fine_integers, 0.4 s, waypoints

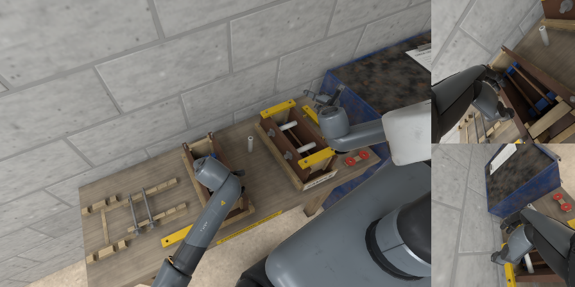R 477 -404 291, 96 -14 -26, -26 -81 -52, 60, tips 17 9 124, 27 86 125, 6 85 125, -13 40 67. L 470 70 170, -5 15 -99, -96 26 9, 55, tips 17 -11 123, 27 -82 125, 6 -82 125, -13 -40 66. Base. Camera 98 185 931, 52 -23 -82, -53 -84 -10
47732,-40416,29070,-21551,8123,-17333,6025,1704,872,12414,2708,8559,12500,560,8535,12472,-1310,4024,6703,46952,7044,16980,-18698,24543,2319,5463,1662,-1104,12318,2677,-8227,12487,560,-8208,12454,-1310,-4018,6646,0,0,0

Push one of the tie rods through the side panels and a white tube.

41009,-49912,23769,-23514,2779,-18872,5984,1710,838,12414,2692,8581,12499,560,8556,12475,-1315,4024,6655,50755,20385,14009,-18710,24296,-126,5481,1673,-1129,12325,2640,-8270,12487,560,-8202,12452,-1320,-4040,6641,4,1,8
